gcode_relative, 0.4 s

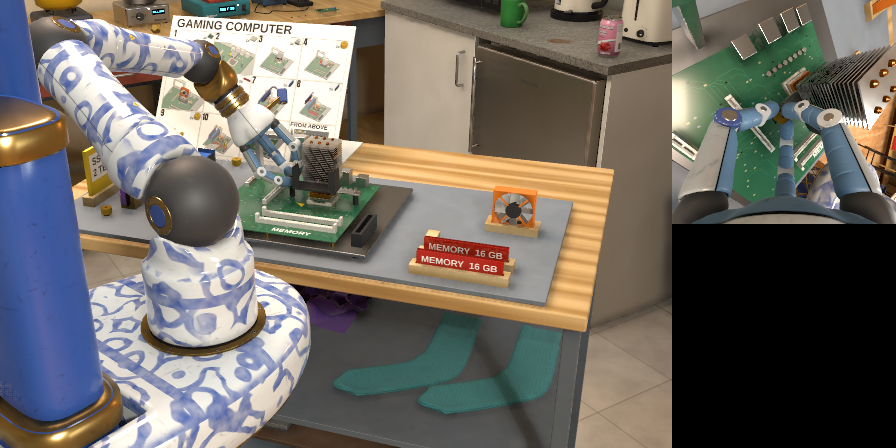R 468 244 74, 30 -54 -79, -62 -74 27, 10, tips 0 -15 146, 8 1 144, -12 11 145. Base. Camera -520 -762 638, 67 61 -43, 67 -74 -2

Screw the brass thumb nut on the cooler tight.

G91 G1 X-0.7 Y0.0 Z-0.3 A0.0 B-0.2 C-16.8 S0.0
M100 (index) 1.4 3.1 1.1
M100 (middle) 0.2 -2.8 -1.6
